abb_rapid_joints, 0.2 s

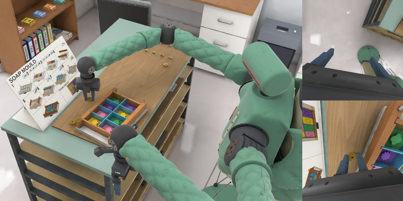R joints 94 23 -91 84 -87 90 -45, 862 5 70, 0 0 -100, -96 -28 0, 25. L joints 24 116 -8 128 119 -89 31, 467 510 263, 0 0 -100, 0 -100 0, 110. Torso joints 515. Base. Camera 202 1159 1289, 20 -70 -68, -95 -32 5
T_ROB_R: MoveAbsJ [93.9,23.0,-91.2,84.5,-86.8,90.0,-44.7], vmax, fine, tool0;
T_ROB_R: g_MoveTo 25.1;
T_ROB_L: MoveAbsJ [23.9,115.7,-8.1,128.2,119.0,-88.5,30.6], vmax, fine, tool0;
T_ROB_L: g_MoveTo 110.0;
Set_torso [514.6];
Set_base [0.0,0.0,0.0];

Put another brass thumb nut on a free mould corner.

T_ROB_R: MoveAbsJ [96.0,25.0,-90.5,86.7,-85.0,91.8,-58.3], vmax, fine, tool0;
T_ROB_R: g_MoveTo 0.0;
T_ROB_L: MoveAbsJ [23.8,115.7,-8.1,128.2,118.9,-88.5,30.7], vmax, fine, tool0;
Set_torso [515.4];
Set_base [0.0,0.1,0.0];
